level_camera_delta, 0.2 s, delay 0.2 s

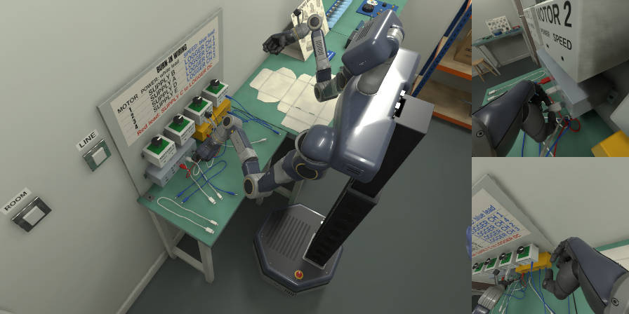R 167 844 1192, -54 48 -69, -67 26 70, 6, tips 17 32 106, 18 63 108, 6 43 74, -10 40 66, -21 39 60. L -144 1136 829, -36 91 21, 59 4 81, 5, tips 18 -33 106, 18 -60 108, 7 -45 63, -10 -43 55, -22 -42 50. Base. Camera 1216, 2 81 59, 100 -2 0

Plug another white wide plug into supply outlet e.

R500500500500500500501t500500500i500500501m500500500r500500500l500500500 L497500503500500500495t500491496i501509495m500501500r500500500l500500500 B500500500
